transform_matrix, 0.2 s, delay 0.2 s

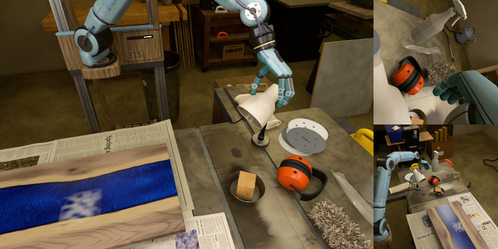R 717 483 281, 13 -25 -96, 72 69 -8, 70, tips 15 4 124, 21 89 125, 4 90 125, -12 90 122, -28 91 108. Camera 1227 129 671, -74 15 -66, 21 98 -1
matrix: -0.682 0.720 0.126 0.717 0.681 0.689 -0.249 0.483 -0.266 -0.084 -0.960 0.281; gripper: 0.070; thumb: 0.015 0.004 0.124; index: 0.021 0.089 0.125; middle: 0.004 0.090 0.125; ring: -0.012 0.090 0.122; little: -0.028 0.091 0.108

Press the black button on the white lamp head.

matrix: -0.562 0.809 0.171 0.631 0.720 0.580 -0.380 0.556 -0.407 -0.091 -0.909 0.306
